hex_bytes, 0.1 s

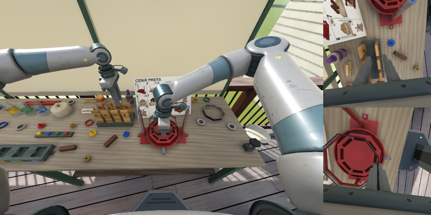R 10 512 298, 0 100 -1, 2 -1 -100, 3. L -249 427 462, 0 100 0, 3 0 -100, 34. Base. Head -1 46. Camera 670, 0 72 69, 100 0 0

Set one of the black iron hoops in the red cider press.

803801887800800800FFF800800800800800800BC7800800800800800
